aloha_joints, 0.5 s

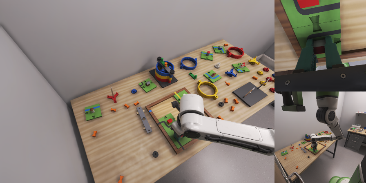R joints -64 -52 41 133 37 -93 -133, 523 -133 32, -11 2 -99, -20 -98 0, 22. Torso joints 546. Base. Head -41 54. Camera 498 147 657, 44 -38 -81, -65 -76 0
[-1.123, -0.915, 0.722, 2.321, 0.638, -1.630, -2.317, 0.23, 0.546, 0.000, 0.000, 0.000, -0.709, 0.945]

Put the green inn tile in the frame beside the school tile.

[-1.123, -0.916, 0.719, 2.323, 0.637, -1.631, -2.315, 0.36, 0.546, 0.000, 0.000, 0.000, -0.709, 0.945]
